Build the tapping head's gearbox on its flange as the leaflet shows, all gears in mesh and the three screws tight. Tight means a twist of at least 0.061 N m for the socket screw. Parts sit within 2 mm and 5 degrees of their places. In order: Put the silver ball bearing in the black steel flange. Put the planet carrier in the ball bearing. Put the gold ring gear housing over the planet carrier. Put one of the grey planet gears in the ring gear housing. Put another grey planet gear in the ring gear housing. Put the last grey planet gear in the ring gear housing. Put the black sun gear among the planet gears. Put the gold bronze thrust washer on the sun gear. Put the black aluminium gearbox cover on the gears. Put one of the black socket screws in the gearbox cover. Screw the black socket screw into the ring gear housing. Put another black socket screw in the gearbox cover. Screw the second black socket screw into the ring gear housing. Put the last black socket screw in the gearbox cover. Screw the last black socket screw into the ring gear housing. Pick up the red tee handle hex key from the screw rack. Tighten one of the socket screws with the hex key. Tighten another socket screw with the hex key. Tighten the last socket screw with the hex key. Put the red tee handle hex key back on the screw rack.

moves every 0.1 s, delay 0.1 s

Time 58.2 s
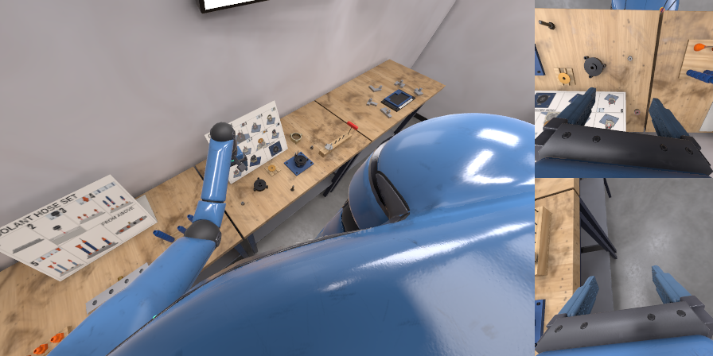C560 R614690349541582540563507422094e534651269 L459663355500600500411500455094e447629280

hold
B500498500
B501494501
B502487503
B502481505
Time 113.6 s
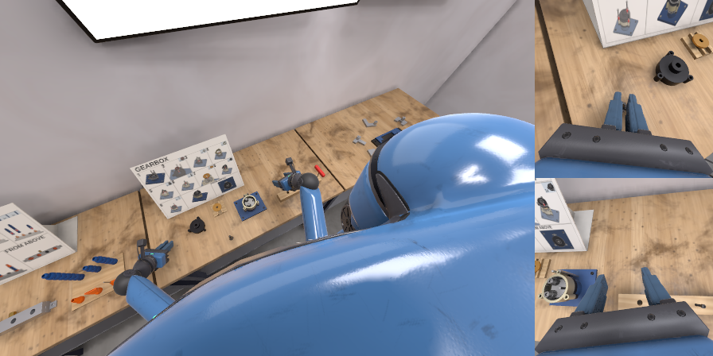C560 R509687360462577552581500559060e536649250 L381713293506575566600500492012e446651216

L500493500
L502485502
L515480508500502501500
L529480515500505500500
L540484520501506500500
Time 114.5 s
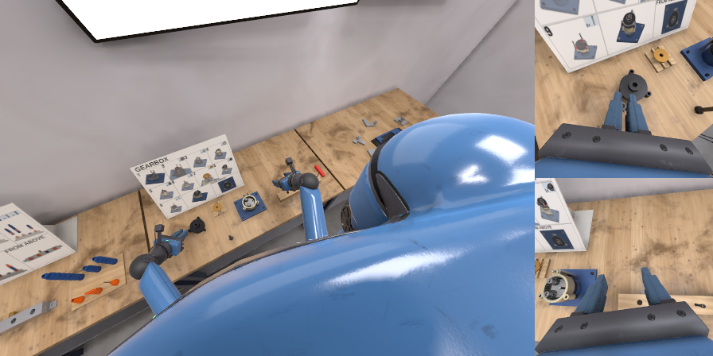C560 R509687360462577552581500559060e535649250 L403701304512575565598501480012e450649208

L546491524501508499500
L547491525500507499500
L547490525500508500500
L547490525501508500500
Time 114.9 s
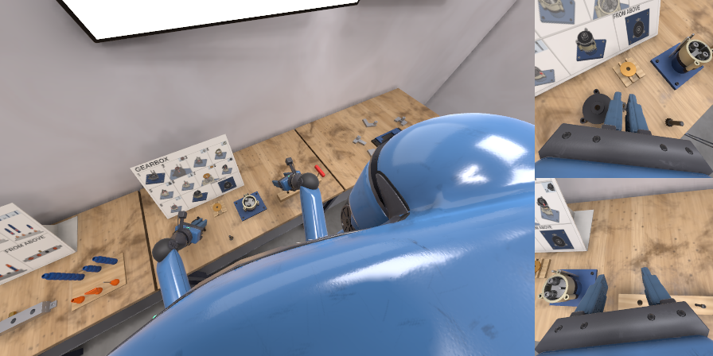C560 R510687360462577552581500559060e536649250 L424698314520575563595500470012e446649205

L547491525500508499500
L547491525500508499500
L546490525500507499500
L546490525500507500500
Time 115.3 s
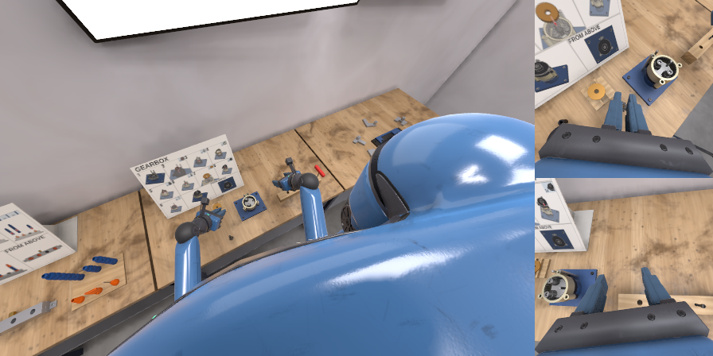C560 R509687360462577552581500559060e536649250 L445694324527575560591500458012e440651210

L547490525500508500500
L546491524500508499500
L543492523500507499500
L534494519500506500500
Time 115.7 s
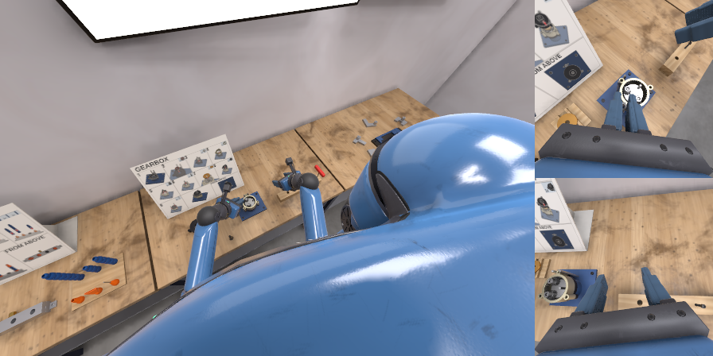C560 R509687360462577552581500559060e536649250 L465690335534575556586500449012e438651222

L524498513500504500500
L514501507500503499500
L506502503
L502501501
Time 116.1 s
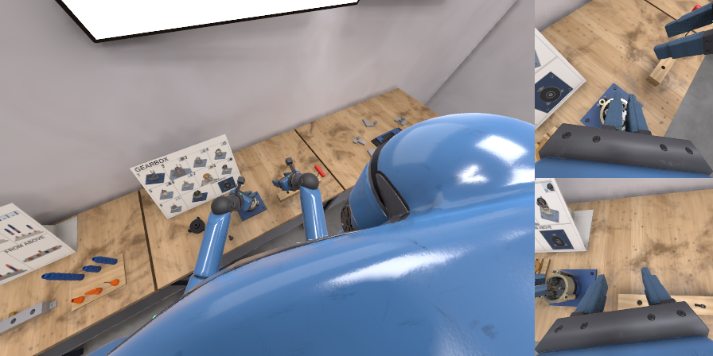C560 R509687360462577552581500559060e535649250 L476688340537575554582500443012e440651230

L501501500
hold
hold
hold
